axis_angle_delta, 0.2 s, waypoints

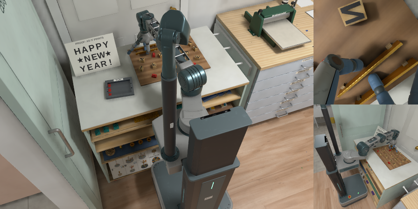R 758 50 26, 0 0 -100, 100 0 0, 20, tips 0 -19 157, 124 0 138, 0 20 157, -124 0 138. Base. Camera -624 350 1206, 60 -15 -78, -30 -95 -5

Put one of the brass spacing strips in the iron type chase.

position: 0.0 0.0 0.0; rotation: -0.20 0.95 -0.25 0.2; gripper: 1.0; thumb: 0.0 0.5 0.0; index: 0.0 0.0 0.0; middle: 0.0 -0.5 0.0; ring: 0.0 0.0 0.0
base: 0.0 0.0 0.0
